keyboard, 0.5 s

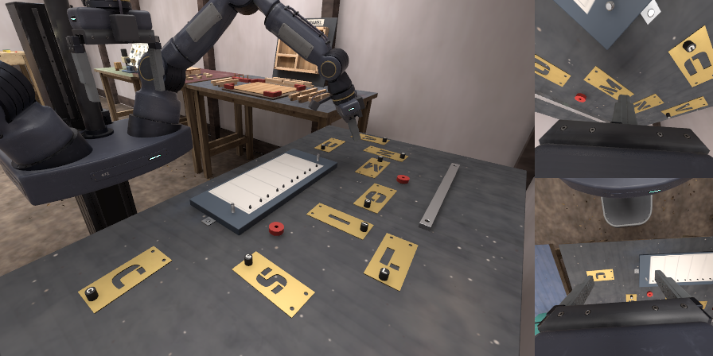R -248 93 501, 0 100 0, 63 0 78, 110. L 273 283 782, 42 91 0, 0 1 100, 0. Base. Camera 372, 0 48 88, 100 0 0

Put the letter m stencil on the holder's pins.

L> d68 f12 w6 e18 z30
